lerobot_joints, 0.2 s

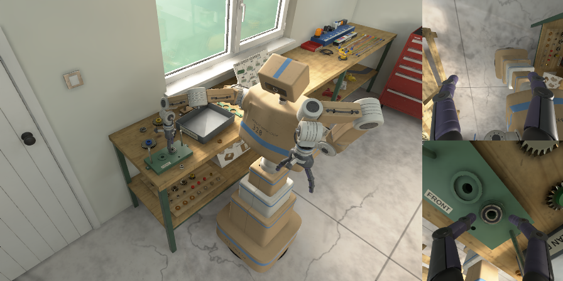R joints 114 -1 121 96 57 19 -48, 380 -471 63, 0 0 -100, -72 -69 0, 60, tips 0 -39 146, 0 38 147. L joints 165 23 -133 98 -84 61 -129, 329 282 366, 0 0 -100, 0 -100 0, 126, tips 0 75 146, 0 -74 147. Torso joints 451. Base. Camera 1025 539 1151, -52 -54 -66, -72 69 0
{"right_j1.pos": 113.7, "right_j2.pos": -1.5, "right_j3.pos": 121.1, "right_j4.pos": 95.8, "right_j5.pos": 57.5, "right_j6.pos": 18.5, "right_j7.pos": -47.6, "right_grip.pos": 48, "right_thumb_x.pos": 0.0, "right_thumb_y.pos": -38.8, "right_thumb_z.pos": 145.8, "right_index_x.pos": 0.0, "right_index_y.pos": 37.8, "right_index_z.pos": 146.7, "left_j1.pos": 164.8, "left_j2.pos": 23.3, "left_j3.pos": -133.4, "left_j4.pos": 97.9, "left_j5.pos": -83.9, "left_j6.pos": 61.5, "left_j7.pos": -128.8, "left_grip.pos": 100, "left_thumb_x.pos": 0.0, "left_thumb_y.pos": 74.6, "left_thumb_z.pos": 146.0, "left_index_x.pos": 0.0, "left_index_y.pos": -74.1, "left_index_z.pos": 146.5, "t1.pos": 451.0, "forward.pos": 0.0, "left.pos": 0.0, "turn_left.pos": 0.0}

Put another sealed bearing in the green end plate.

{"right_j1.pos": 114.1, "right_j2.pos": -0.4, "right_j3.pos": 118.7, "right_j4.pos": 96.2, "right_j5.pos": 57.1, "right_j6.pos": 17.0, "right_j7.pos": -49.9, "right_grip.pos": 48, "right_thumb_x.pos": 0.0, "right_thumb_y.pos": -39.5, "right_thumb_z.pos": 145.9, "right_index_x.pos": 0.0, "right_index_y.pos": 38.8, "right_index_z.pos": 146.7, "left_j1.pos": 164.8, "left_j2.pos": 23.3, "left_j3.pos": -133.4, "left_j4.pos": 97.9, "left_j5.pos": -83.8, "left_j6.pos": 61.5, "left_j7.pos": -128.8, "left_grip.pos": 100, "left_thumb_x.pos": 0.0, "left_thumb_y.pos": 74.6, "left_thumb_z.pos": 146.0, "left_index_x.pos": 0.0, "left_index_y.pos": -74.1, "left_index_z.pos": 146.5, "t1.pos": 450.9, "forward.pos": 0.0, "left.pos": 0.0, "turn_left.pos": 0.0}
